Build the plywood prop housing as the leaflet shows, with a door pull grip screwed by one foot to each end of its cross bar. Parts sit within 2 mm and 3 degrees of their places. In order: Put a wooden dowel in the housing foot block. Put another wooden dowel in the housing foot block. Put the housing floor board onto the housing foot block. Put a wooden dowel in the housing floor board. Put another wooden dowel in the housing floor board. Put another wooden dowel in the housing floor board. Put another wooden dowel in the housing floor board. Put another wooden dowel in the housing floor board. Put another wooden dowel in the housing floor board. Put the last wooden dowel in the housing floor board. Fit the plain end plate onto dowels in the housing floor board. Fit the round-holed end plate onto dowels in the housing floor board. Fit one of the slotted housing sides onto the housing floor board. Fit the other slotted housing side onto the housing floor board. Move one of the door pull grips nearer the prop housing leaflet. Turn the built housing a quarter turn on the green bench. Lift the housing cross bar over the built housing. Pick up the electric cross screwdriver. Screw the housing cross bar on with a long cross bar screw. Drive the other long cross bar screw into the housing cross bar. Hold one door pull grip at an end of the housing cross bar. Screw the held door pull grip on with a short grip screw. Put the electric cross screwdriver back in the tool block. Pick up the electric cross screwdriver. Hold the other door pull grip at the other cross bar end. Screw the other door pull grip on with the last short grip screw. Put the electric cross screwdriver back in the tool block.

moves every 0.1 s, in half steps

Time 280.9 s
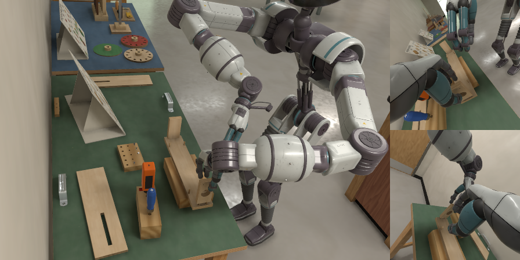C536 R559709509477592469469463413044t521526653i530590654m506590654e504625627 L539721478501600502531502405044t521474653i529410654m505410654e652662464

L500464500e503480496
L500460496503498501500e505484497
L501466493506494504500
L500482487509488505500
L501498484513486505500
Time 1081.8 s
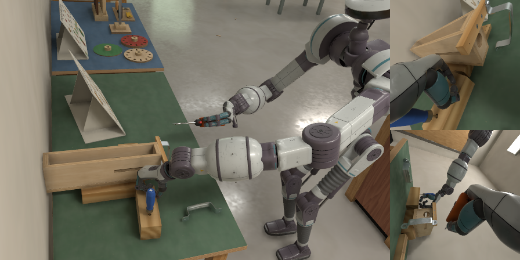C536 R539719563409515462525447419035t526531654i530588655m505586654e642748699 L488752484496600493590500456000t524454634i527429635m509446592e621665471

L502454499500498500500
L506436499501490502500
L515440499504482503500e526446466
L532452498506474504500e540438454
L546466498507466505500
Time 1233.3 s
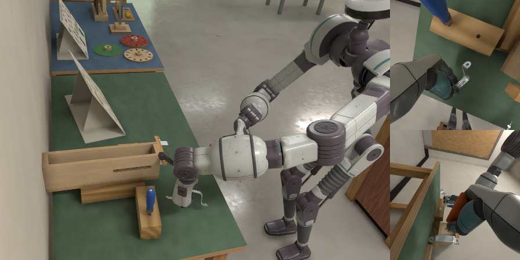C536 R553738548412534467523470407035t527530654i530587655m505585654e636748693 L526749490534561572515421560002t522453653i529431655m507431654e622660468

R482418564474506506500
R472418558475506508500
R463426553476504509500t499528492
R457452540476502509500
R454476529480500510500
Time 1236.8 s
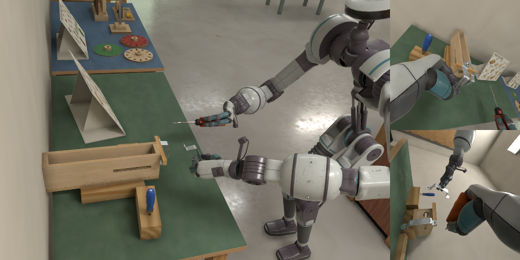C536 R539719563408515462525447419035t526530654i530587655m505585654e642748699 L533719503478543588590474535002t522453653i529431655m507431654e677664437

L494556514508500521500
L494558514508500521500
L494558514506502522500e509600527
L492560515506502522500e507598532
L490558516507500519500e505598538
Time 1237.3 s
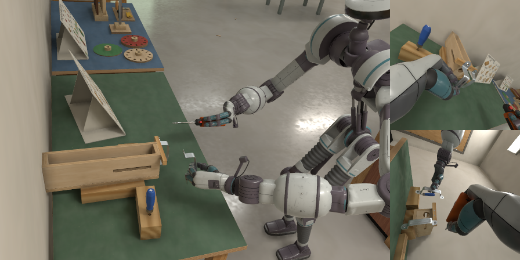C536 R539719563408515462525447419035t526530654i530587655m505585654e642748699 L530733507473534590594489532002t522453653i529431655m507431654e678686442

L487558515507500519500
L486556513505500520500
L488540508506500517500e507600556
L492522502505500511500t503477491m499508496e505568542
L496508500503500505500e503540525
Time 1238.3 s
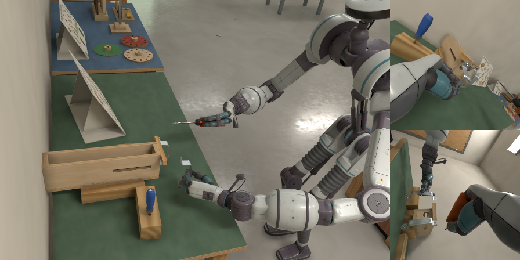C536 R539719563408515463525447419035t526530654i530587655m505585654e642748699 L527745509469525592595502532001t522453653i529431655m505431654e680714457

hold
hold
R507502479
R517506456
R524508440502500499500
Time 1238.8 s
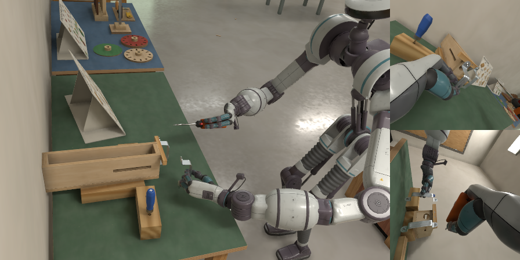C536 R541720559408514462525447419035t526530654i530587655m505585654e643750695 L527744509469525592595502532001t522453653i529431655m505431654e680714457

R527508436
R528508433
R529510435501500497500
R529508435
R526508434
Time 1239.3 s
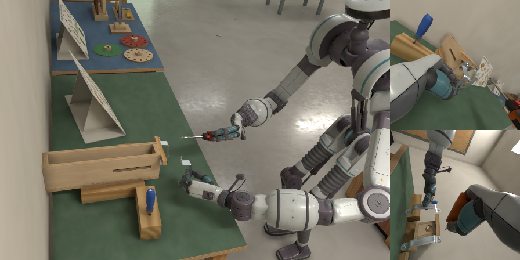C536 R548722543408516463524448418035t526530654i530587655m505585654e646756679 L527744509469525592595502532001t522453653i529431655m505431654e680714457

R526508434
R526508434502500499500
R523508438 Lt502478491m501507497
R515508444
R506508457
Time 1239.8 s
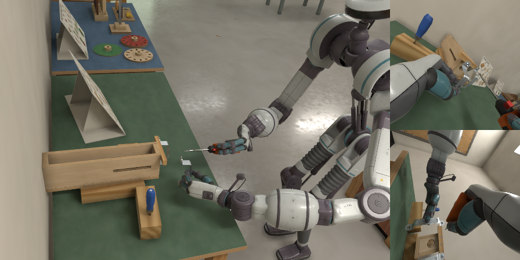C536 R553725526408516463524448418035t526530654i530587655m505585654e651760663 L527744509469524592595502532001t522453653i529431655m506431654e680714457

R500508467
R497506475
R497504479
R498502486
hold
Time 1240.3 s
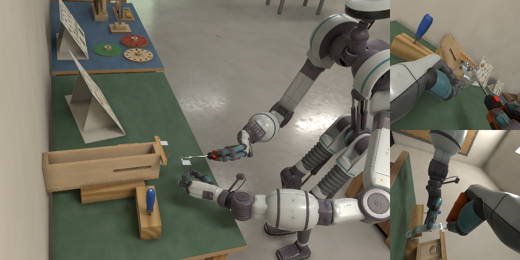C536 R552726520408516463524448418035t526530654i530587655m505585654e651760656 L527744509469525592595502532002t522453653i529431655m506431654e680714457

R499500498
R500500500
hold
hold
L490500498
R500498500 L479500497
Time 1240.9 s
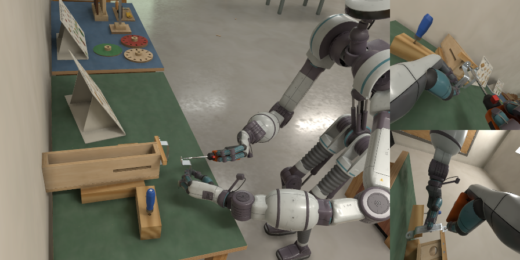C536 R552727519408516463524448418035t526530654i530587655m505585654e651760656 L526744509469524592595502532002t522453653i529431655m506431654e679714457

R491498500 L472500498
R481498498 L472500498
R477498498 L472500498
R477498498499498498500 L474500497498500501500e474496506
R478498500 L476500496
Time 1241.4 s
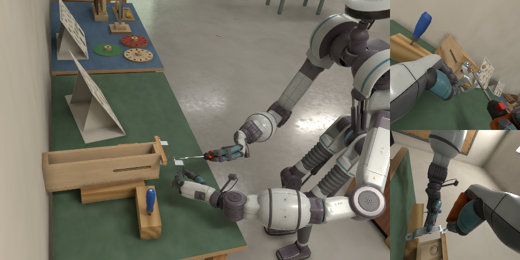C536 R549727519409516463524448418035t526530654i530587655m505585654e647759655 L520745508469524592595502531002t522453653i529431655m506431654e672714460

R478498500 L474498497498498501500
R477500498 L478502500
R477498498 L481500498
R479498499 L488498497
R484498499502498499500
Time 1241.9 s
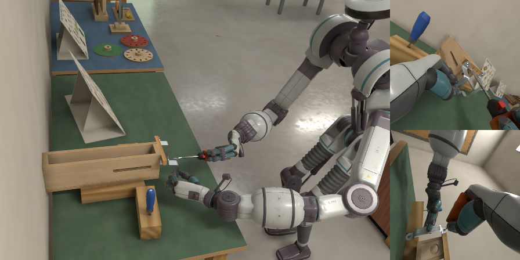C536 R542727518409517462524448418035t526530654i530587655m505585654e641757655 L514745508468525592595503532002t522453653i529431655m506431654e667714462

R488498499 L500500500
L500500500
R498500501
hold
hold
hold
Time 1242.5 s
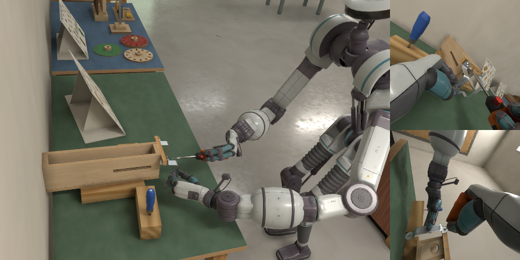C536 R540726518409517462525448418035t526530654i530587655m505585654e639756656 L513745507468525591595503532002t522453653i529431655m506431654e667715462

R497498499499498498500 L500500500
R495498498 L499500498499500503500
R493496499499498498500
R493496499
R496494500500498500500
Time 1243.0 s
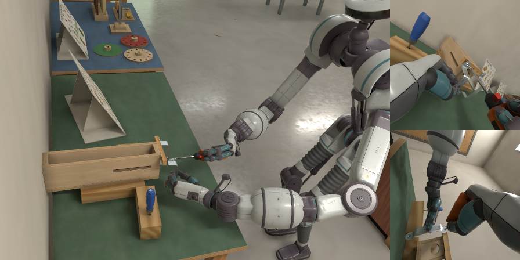C536 R539726517410518460526448419035t526530654i530587655m505585654e636755657 L513745507468525591595504532002t522453653i529431655m506431654e667715463

hold
hold
hold
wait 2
Lt501478492
hold
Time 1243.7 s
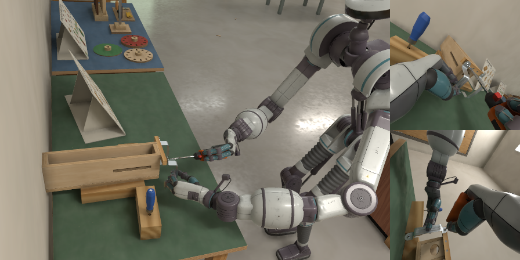C536 R539726517410517460526448419035t526530654i530587655m505585654e635755657 L513745507468525591595504532002t522453653i529431655m506431654e667715463

hold
R500500500
R499500498
R499500498
R499498498
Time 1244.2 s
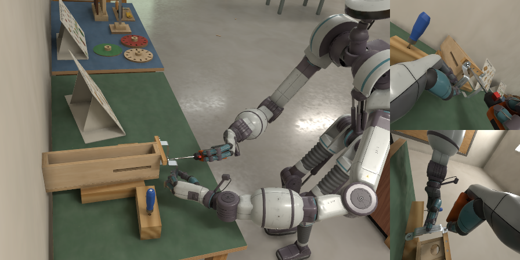C536 R539726517410517460526448419035t526530654i530587655m505585654e635755657 L513745507468525591595504532002t522453653i529431655m506431654e667715463

R497500499
R497498499
R497498499
R496498497
R495500498
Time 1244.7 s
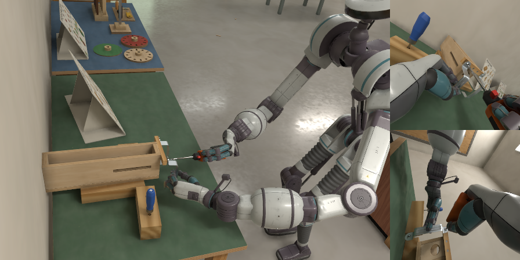C536 R538726517410517460526448419035t526530654i530587655m505585654e634754657 L513745507468525591595504532002t522453653i529431655m506431654e667715463

R495500498
R496498500
R497498499
R497498499
hold
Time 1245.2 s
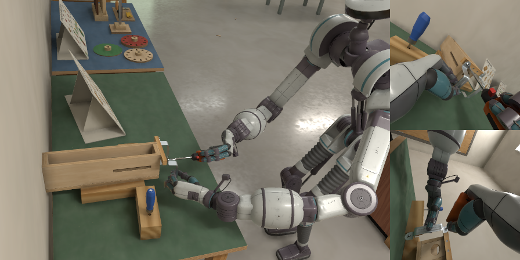C536 R537726516410517460526448419035t526530654i530587655m505585654e634754656 L513745507468525591595504532002t522453653i529431655m506431654e667715463

hold
hold
hold
hold
hold
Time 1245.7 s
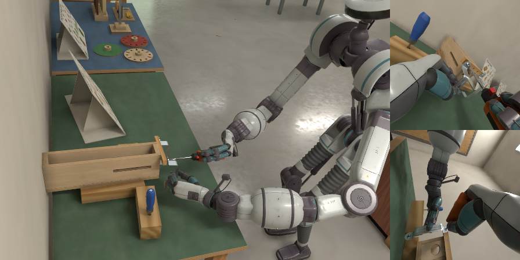C536 R537726516410517460526448419035t526530654i530587655m505585654e634754656 L513745507468525591595504532002t522453653i529431655m506431654e667715463

hold
R498498501
hold
hold
R500498500
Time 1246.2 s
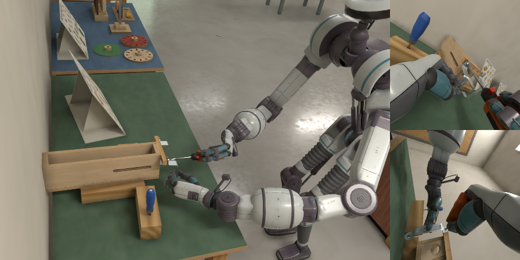C536 R536726516410517460526448419035t526530654i530587655m505585654e633754656 L513745507468525591595504532002t522453653i529431655m506431654e667715463

hold
R497498499
hold
hold
R500498500
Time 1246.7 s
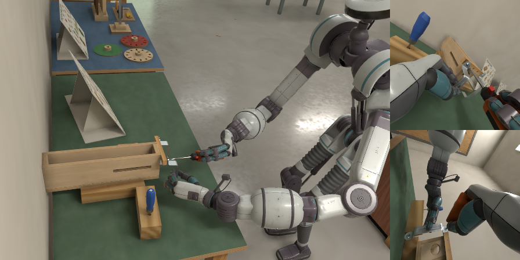C536 R536726516410517460526448419035t526530654i530587655m505585654e633754656 L513745507468525591595504532002t522453653i529431655m506431654e667715463

hold
R498498501
hold
R497498499
hold
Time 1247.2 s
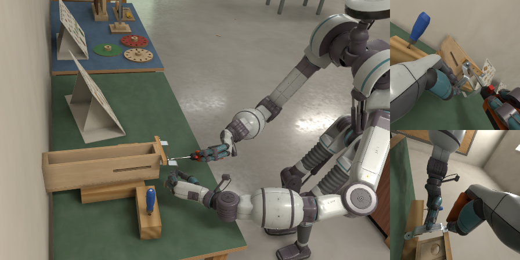C536 R535726516410517460526448419035t526530654i530587655m505585654e632753656 L513745507468525591595504532002t522453653i529431655m506431654e667715463

hold
R500500500
hold
hold
hold
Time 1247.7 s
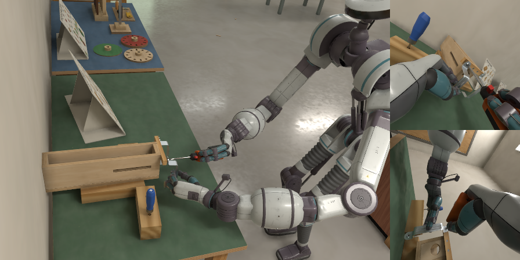C536 R535726516410517460526448419035t526530654i530587655m505585654e632753656 L513745507468525591595504532002t522453653i529431655m506431654e667715463

hold
hold
hold
R498500501
hold
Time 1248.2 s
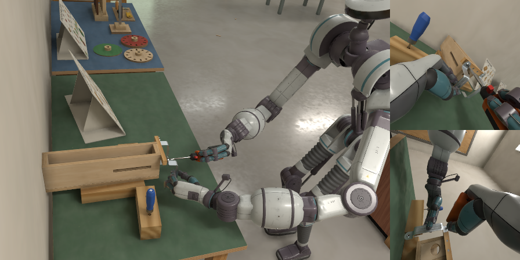C536 R535726516410517460526448419035t526530654i530587655m505585654e632753656 L513745507468525591595504532002t522453653i529431655m506431654e667715463

R497500499
R497498499
hold
hold
hold
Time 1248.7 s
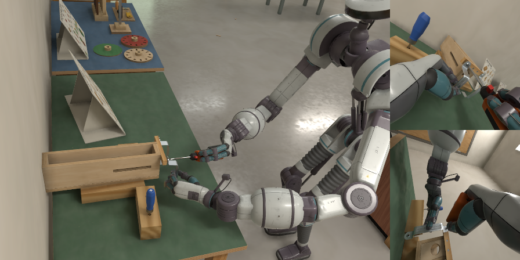C536 R535726516410517460526448419035t526530654i530587655m505585654e632753656 L513745507468525591595504532002t522453653i529431655m506431654e667715463

hold
hold
R497500499
hold
R495500498
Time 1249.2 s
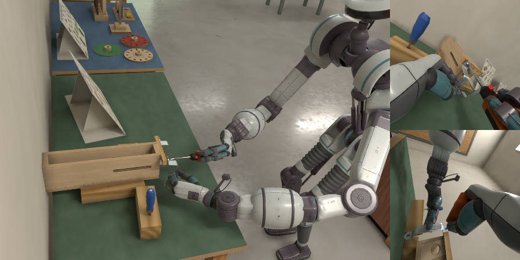C536 R535726516410517460526448419035t526530654i530587655m505585654e632753656 L513745507468525591595504532002t522453653i529431655m506431654e667715463

hold
hold
hold
hold
hold
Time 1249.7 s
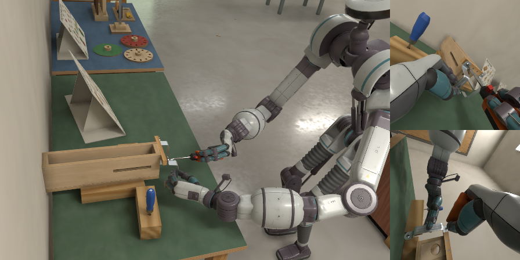C536 R535726516410517460526448419035t526530654i530587655m505585654e632753656 L513745507468525591595504532002t522453653i529431655m506431654e667715463

hold
hold
hold
hold
hold
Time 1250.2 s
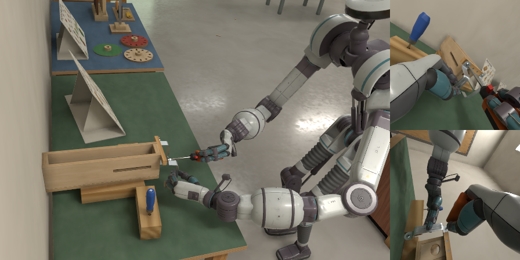C536 R535726516410517460527448419035t526530654i530587655m505585654e632753656 L513745507468525591595504532002t522453653i529431655m506431654e667715463

R496500500
R497500499
R500500500
hold
hold
